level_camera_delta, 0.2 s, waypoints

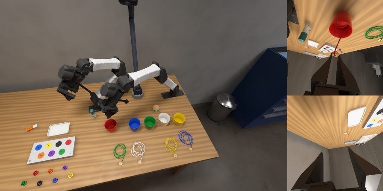R -449 639 554, -74 66 -8, 13 3 -99, 75. L -195 687 431, -56 73 -39, 57 1 -82, 19. Camera 841, 2 75 66, 100 -3 0

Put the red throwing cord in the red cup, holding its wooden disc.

R499500502 L500525500503500495490
